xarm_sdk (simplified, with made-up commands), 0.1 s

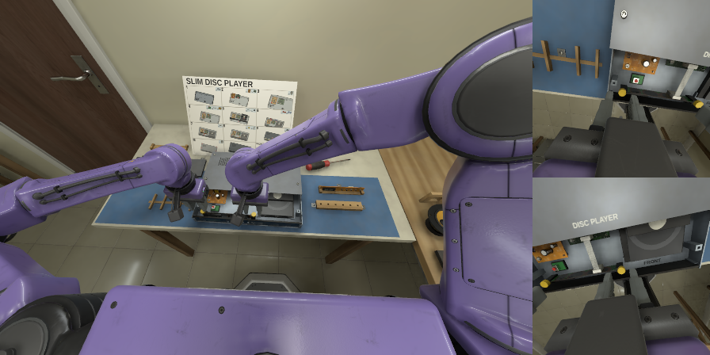R 354 53 77, 0 -1 -100, -3 -100 1, 30. L 358 226 78, 0 0 -100, -4 -100 0, 30. Base. Head 2 55. Camera 122 3 589, 57 2 -82, 4 -100 0
right.set_servo_cartesian([353.9, 52.9, 76.8, 179.4, -0.2, -1.9])
right.set_gripper_position(275)
left.set_servo_cartesian([358.3, 226.0, 77.9, 180.0, -0.2, -2.5])
left.set_gripper_position(268)
base.move(0.0, 0.0, 0.0)
head.move(2.2, 55.4)

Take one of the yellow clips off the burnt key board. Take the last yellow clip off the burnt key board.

right.set_servo_cartesian([352.5, 53.6, 74.4, 179.6, -0.1, -2.1])
left.set_servo_cartesian([357.7, 226.1, 76.1, 179.9, 0.0, -2.3])
base.move(0.0, -0.1, 0.0)
